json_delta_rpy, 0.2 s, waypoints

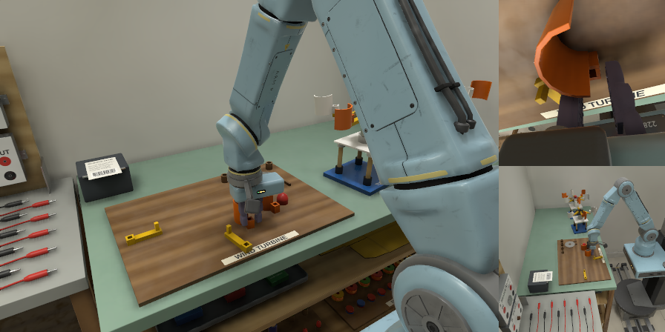R 469 30 34, 0 0 -100, -14 -99 0, 21. Base. Camera -38 291 417, 80 -43 -42, -48 -87 -3

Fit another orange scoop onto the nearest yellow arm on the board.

{"arm": {"position": {"x": -0.2, "y": -0.1, "z": -0.2}, "rotation": {"roll": 0.0, "pitch": 0.1, "yaw": 0.0}, "grip": 0.35}, "base": {"forward": 0.0, "left": 0.1, "turn_left": 0.0}}
